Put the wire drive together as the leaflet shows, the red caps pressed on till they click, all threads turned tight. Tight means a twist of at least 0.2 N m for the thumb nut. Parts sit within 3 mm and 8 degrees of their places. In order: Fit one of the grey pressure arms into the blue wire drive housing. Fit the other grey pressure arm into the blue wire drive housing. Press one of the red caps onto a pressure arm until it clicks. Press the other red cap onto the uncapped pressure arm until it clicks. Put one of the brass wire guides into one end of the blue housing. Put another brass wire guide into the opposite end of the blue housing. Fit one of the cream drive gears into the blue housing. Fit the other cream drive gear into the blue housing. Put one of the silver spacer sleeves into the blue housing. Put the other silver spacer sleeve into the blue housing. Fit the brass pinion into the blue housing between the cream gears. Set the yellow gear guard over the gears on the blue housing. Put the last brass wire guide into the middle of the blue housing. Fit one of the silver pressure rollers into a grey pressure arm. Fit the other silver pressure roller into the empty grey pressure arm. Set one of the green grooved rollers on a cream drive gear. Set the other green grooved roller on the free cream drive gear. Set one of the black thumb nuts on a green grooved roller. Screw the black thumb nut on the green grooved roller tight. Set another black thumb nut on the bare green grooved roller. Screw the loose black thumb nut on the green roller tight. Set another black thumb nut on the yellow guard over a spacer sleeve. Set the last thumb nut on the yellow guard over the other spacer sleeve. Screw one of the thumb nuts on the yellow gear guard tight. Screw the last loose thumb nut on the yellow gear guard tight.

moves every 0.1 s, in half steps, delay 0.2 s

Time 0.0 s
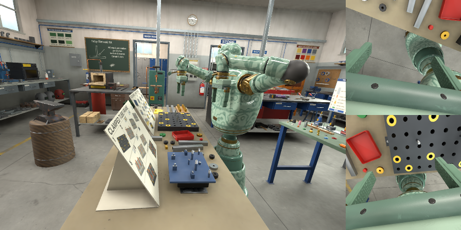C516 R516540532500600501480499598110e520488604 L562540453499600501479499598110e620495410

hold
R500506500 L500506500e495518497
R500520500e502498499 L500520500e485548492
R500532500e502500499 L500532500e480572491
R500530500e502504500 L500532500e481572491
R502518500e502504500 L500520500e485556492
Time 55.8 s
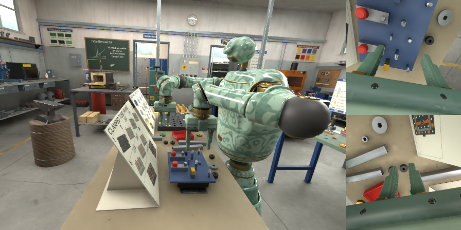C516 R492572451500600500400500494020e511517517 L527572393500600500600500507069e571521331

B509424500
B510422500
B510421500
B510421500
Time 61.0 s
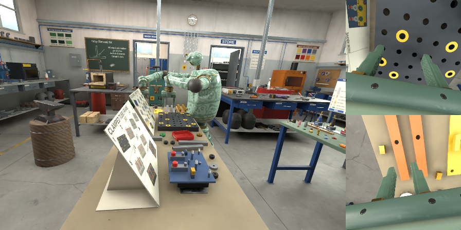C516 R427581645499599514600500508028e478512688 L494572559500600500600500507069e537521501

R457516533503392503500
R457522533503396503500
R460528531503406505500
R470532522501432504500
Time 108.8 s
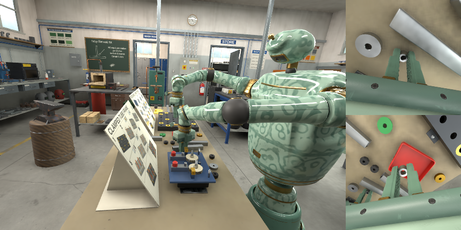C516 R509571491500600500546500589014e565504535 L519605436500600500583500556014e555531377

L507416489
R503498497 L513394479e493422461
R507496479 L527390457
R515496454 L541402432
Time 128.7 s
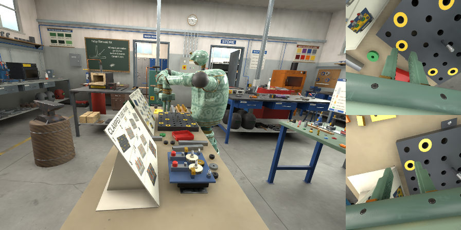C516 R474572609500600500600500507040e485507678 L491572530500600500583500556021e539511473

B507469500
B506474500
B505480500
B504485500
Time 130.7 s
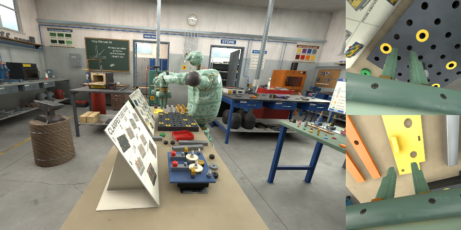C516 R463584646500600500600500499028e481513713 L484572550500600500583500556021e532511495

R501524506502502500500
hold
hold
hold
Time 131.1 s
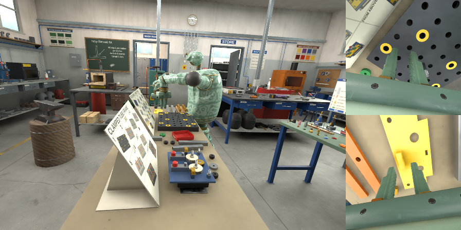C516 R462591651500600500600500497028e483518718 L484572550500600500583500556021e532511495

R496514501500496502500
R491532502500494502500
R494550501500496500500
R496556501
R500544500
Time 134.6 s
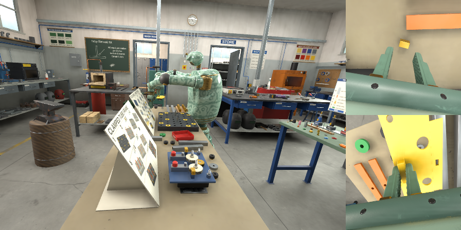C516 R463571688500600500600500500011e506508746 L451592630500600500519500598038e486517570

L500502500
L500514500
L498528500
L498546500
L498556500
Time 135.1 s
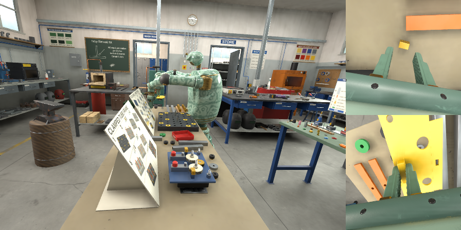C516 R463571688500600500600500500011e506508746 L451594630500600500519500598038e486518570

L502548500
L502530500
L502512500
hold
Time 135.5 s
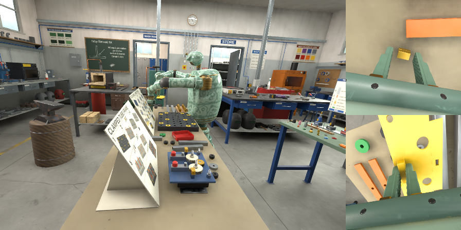C516 R463571688500600500600500500011e506508746 L450604630500600500519500598038e486525572

L500500500500498500462
hold
L500500498
hold
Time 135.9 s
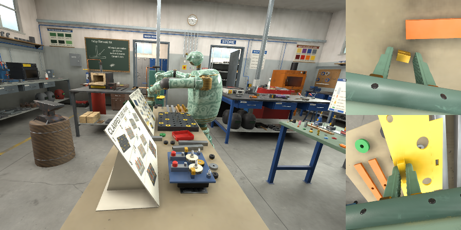C516 R463571688500600500600500500011e506508746 L450605631500600500519500598038e487526572

hold
hold
L500478498
L501454496e498464491
L509424481e497440470
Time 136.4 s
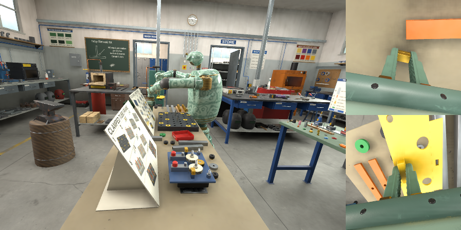C516 R463571688500600500600500500011e506508746 L450605631500600500518500598021e487526572

L520406462e501424445
L534408436
L546424412500500498500
L552446395
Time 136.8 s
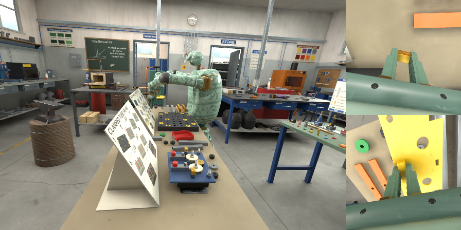C516 R463571688500600500600500500011e506508746 L453589625499600500518500598021e486515566

L556464388
L558478386
L561482383
L561486383
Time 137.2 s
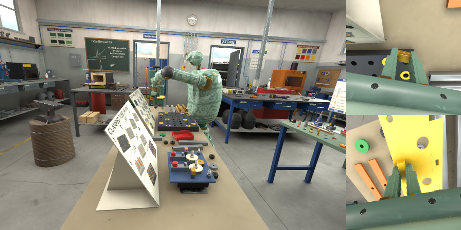C516 R463571688500600500600500500011e506508746 L463579604499600500518500598021e491504543

L559486383
L560486381
L559486383
L561488383
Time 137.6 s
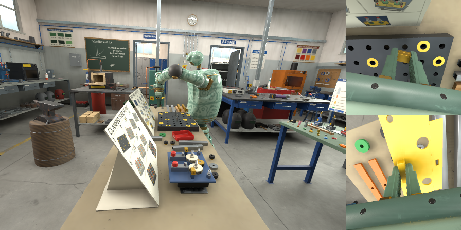C516 R463571688500600500600500500011e506508746 L474577583499600500518500598021e504501519

L561488385
L558488386499500498500
L554488396
L545490416
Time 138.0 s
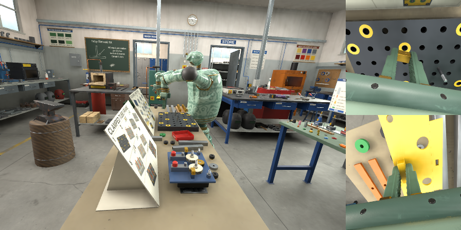C516 R463571688500600500600500500011e506508746 L487574556499600500518500598021e526504499

L530494443499500498500
L515498471
L507498489
hold
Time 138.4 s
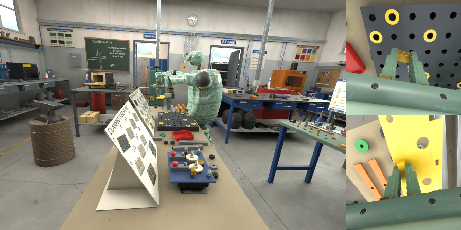C516 R463571688500600500600500500011e506508746 L495572541499600500518500598021e546510490

hold
L500500500
B500501500
B499504500
B498508500
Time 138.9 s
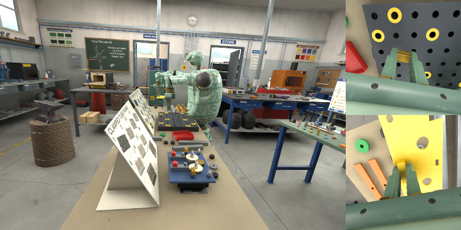C516 R463571688500600500600500500011e506508746 L495572540500600500518500598021e547511489

B497512500
B496515500
B495518500
B495522500
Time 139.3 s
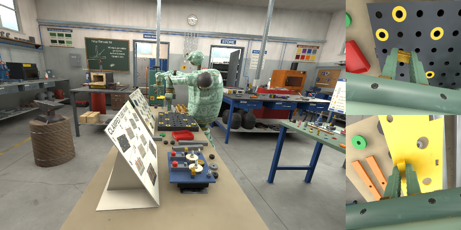C516 R464571684500600500600500500011e507508743 L496572536500600500518500598021e548511487

B494525500
B493528500
B492531500
B492534500
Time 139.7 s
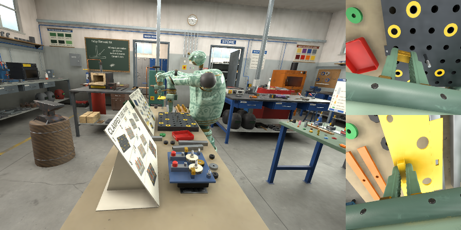C516 R467571677500600500600500500011e510508734 L499572529500600500518500598021e551511478

B491537500
B490540500
B490541500
B489544500
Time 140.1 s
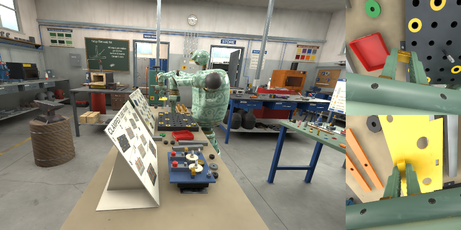C516 R472571661500600500600500500011e514508721 L504572513500600500518500598021e555511465

B489546500
B488549500
R500498498 B488551500
B487552500
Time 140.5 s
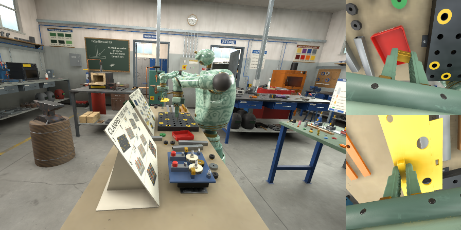C516 R478571643500600500600500500011e520508703 L510572495500600500518500598021e561511447

B487553500
B487554500
B486555500
B486557500
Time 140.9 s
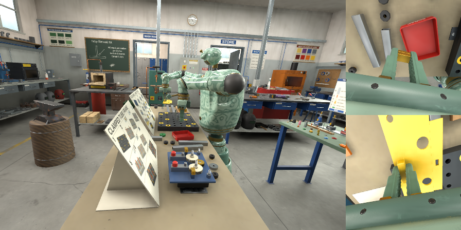C516 R485571622500600500600500500011e527508682 L517572474500600500518500598021e568511426

B486558500
B486558500
B486558500
B486558500
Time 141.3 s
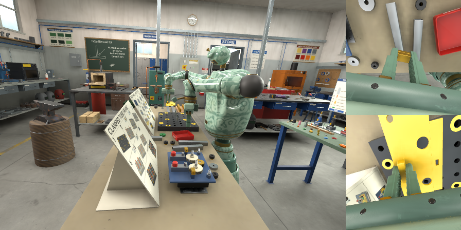C516 R492571602500600500600500500011e535508659 L524572454500600500518500598021e576511403

B485558500
B485557500
B486557500
B487556500
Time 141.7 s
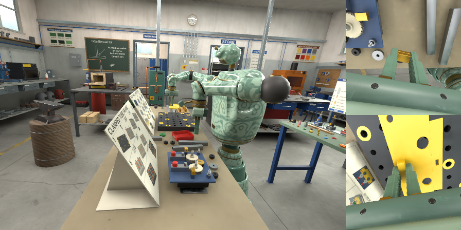C516 R501571575500600500600500500011e543508636 L533572427500600500518500598021e584511380

B487555500
B487554500
B487553500
B487550500
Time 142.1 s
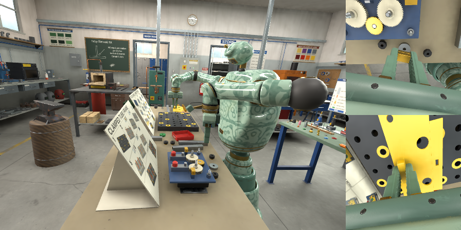C516 R508572552500600500600500500011e550508613 L540572405500600500518500598021e591511357

B488549500
B489547500
B489545500
B489543500
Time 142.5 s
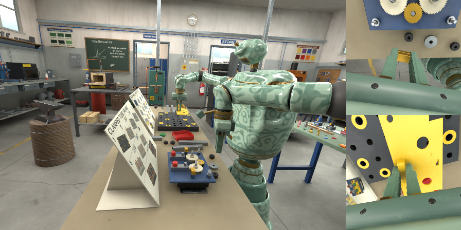C516 R515571532500600500600500500011e557508592 L547572384500600500518500598021e598511336

B490541500
B491538500
B491535500
B492532500
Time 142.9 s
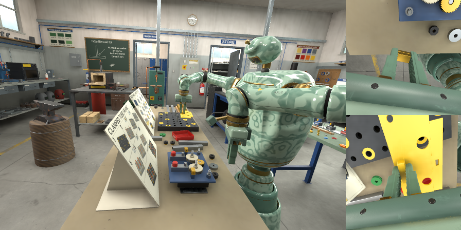C516 R520571517500600500600500500011e563508575 L553572369500600500518500598021e604511318

B493529500
B494526500
B494524500
B495520500
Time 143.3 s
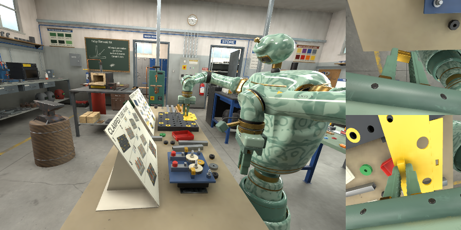C516 R525571503500600500600500500011e568508561 L557572356500600500518500598021e609511305

B496516500
B497513500
B497510500
B498506500
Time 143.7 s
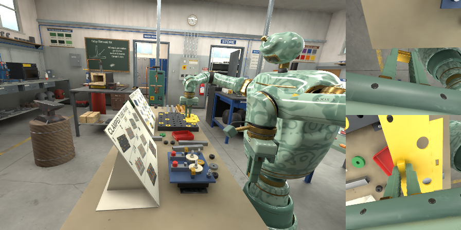C516 R528571494500600500600500500011e570508553 L560572347500600500518500598021e612511297

hold
hold
hold
hold
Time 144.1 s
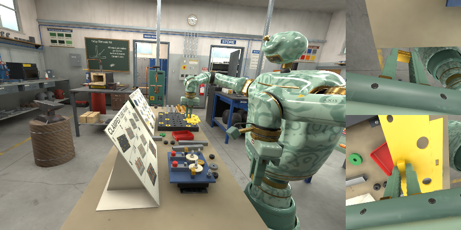C516 R529571492500600500600500500011e571508550 L561572344500600500518500598021e613511294

hold
R502498482500508500500
R505498464500518500500
R505496444500530500500
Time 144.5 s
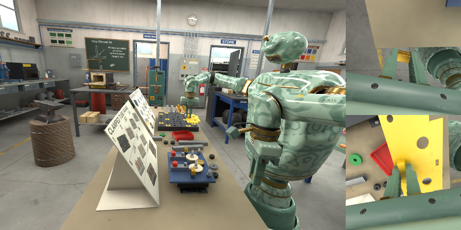C516 R529571492500600500600500500011e571508550 L561572345500600500518500598021e613511294

R506496432500540500500
R507496428498546500500
R506496432498548500500
R505496437498548500500
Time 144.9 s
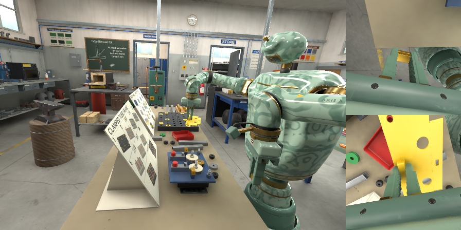C516 R530571480500600501597500476011e565508544 L561572345500600500518500598021e613511294

R506496442500548500500
R505496444500548500500
R506496448500548500500
R506496450498550500500
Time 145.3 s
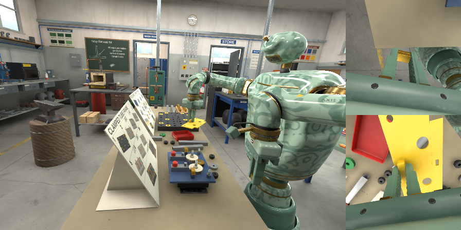C516 R531570469500600500585500448011e557509536 L561572345500600500518500598021e613511294

R506496450498550500500
R506498450500548500500
R503498451500548500500
R505498454500548500500
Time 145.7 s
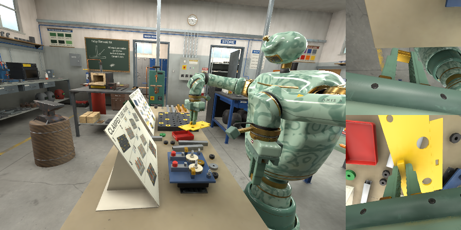C516 R532570457500600500558500418011e552510528 L561572345500600500518500598021e613511294

R505496454500548500500
R505496454500548500500
R505496454498548500500
R505498454498548500500
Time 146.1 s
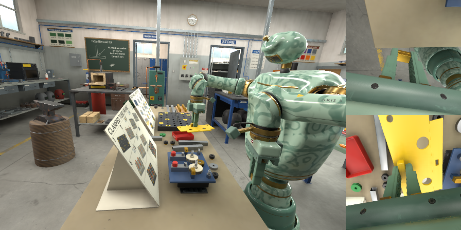C516 R533569447500600501526500404011e548512519 L561572345500600500518500598021e613511294

R505498454500550500500
R505496454500548500500
R505496454500548500500
R504496456500548500500
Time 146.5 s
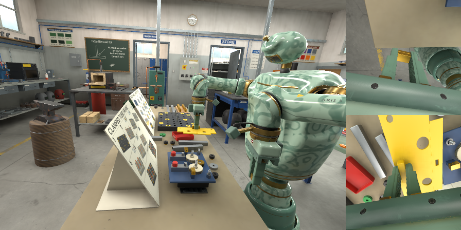C516 R534569437500600500491500400011e545514510 L561572345500600500518500598021e613511294

R505498454500548500500
R505498454500548500500
R505496452500548502500
R506496450500548502500
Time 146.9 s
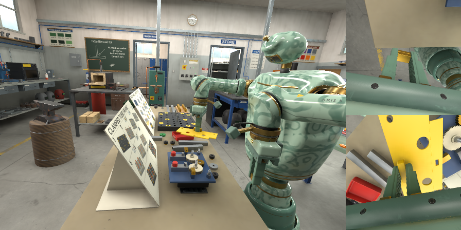C516 R534569429501600500462500408011e543516501 L561572345500600500518500598021e613511294

R506498450500548500500
R504498448498550500500
R504496448498548500500
R505498446500548500500
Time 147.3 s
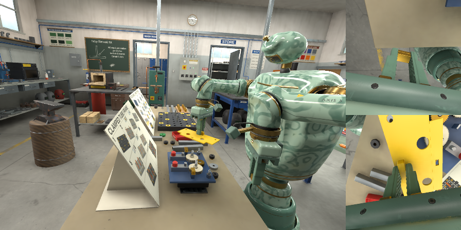C516 R535568417500600501429501430011e542518490 L561572345500600500518500598021e613511294

R506498442500548500500
R507500438500548502500
R507504436500546502500
R506510432500544500500
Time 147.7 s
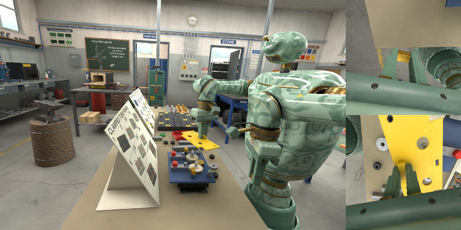C516 R536568405500600500409501459011e543520479 L561572345500600500518500598021e613511294

R505514435498540500500
R504522456498528501500
R503528478500516502500
R501522494
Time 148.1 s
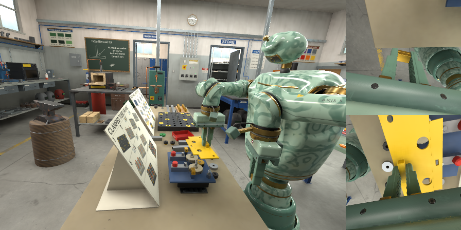C516 R538571392501600500401501489011e546522465 L561572345500600500518500598021e613511294

R502512499
R502504500
hold
hold
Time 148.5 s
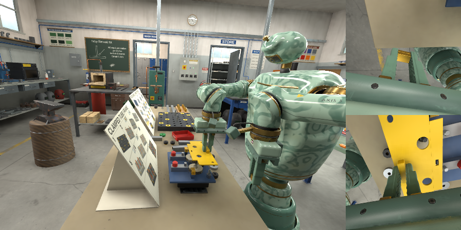C516 R538575390500600500400500493011e547525462 L561572345500600500518500598021e613511294

R496502501
R492504500
R492506498
R492506498
R496514501
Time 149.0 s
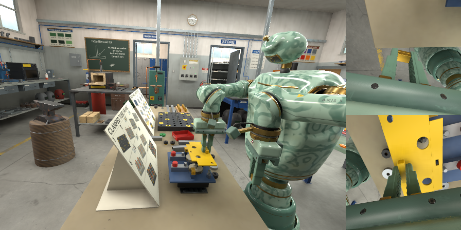C516 R537575390500600500400500493011e547525462 L561572345500600500518500598021e613511294

R498522501
R500524500
R502520500
R502520500
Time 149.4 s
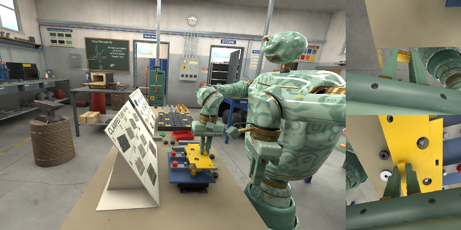C516 R536579390500600500400500493011e548527461 L561572345500600500518500598021e613511294

R500522502
R500522500
R500520500
hold
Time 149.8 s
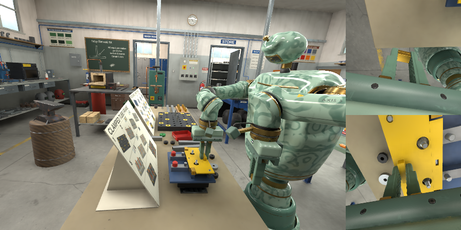C516 R536583390500600500400500493011e548530461 L561572345500600500518500598021e613511294

hold
hold
R501506502500500500510
R501506502500500500507
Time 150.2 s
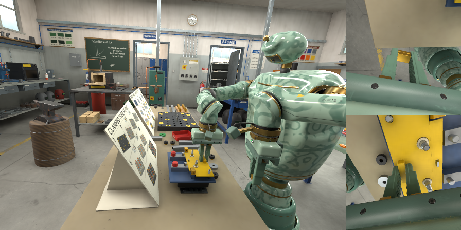C516 R536586390500600500400500493011e548531461 L561572345500600500518500598021e613511294

hold
R500504500
R500500500
R500482500
R500462502
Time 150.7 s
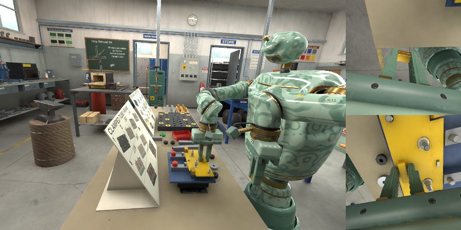C516 R536586390500600500400500493018e548532461 L561572345500600500518500598021e613511294

R498444510
R492440525 L499498504
R480454559 L488496516
R469476593 L474492531500496500500
